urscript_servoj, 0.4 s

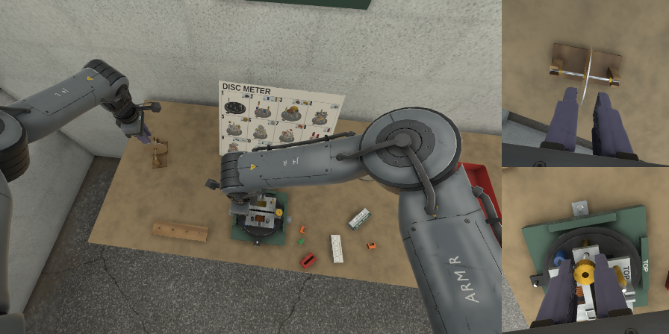R joints 96 -8 -127 90 -52 6 -82, 394 55 125, 0 0 -100, 100 0 0, 22. L joints 89 35 -127 51 -59 22 -143, 597 435 141, 0 0 -100, -97 -26 0, 20. Torso joints 546. Base. Head 7 66. Camera 219 7 836, 40 5 -91, 12 -99 0
servoj([1.6712, -0.1424, -2.2229, 1.5746, -0.9032, 0.1009, -1.4244]) # right
rq_move(196) # right
servoj([1.5560, 0.6183, -2.2094, 0.8893, -1.0344, 0.3810, -2.4965]) # left
rq_move(201) # left
set_torso([0.546])
set_base([0.000, 0.000, 0.0000])
set_head([0.1229, 1.1523])

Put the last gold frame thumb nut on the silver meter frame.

servoj([1.6011, -0.1366, -2.2107, 1.5303, -0.9272, 0.0494, -1.4576]) # right
rq_move(221) # right
servoj([1.5523, 0.6164, -2.2098, 0.8852, -1.0316, 0.3818, -2.4965]) # left
set_torso([0.548])
set_base([0.000, 0.000, -0.0001])
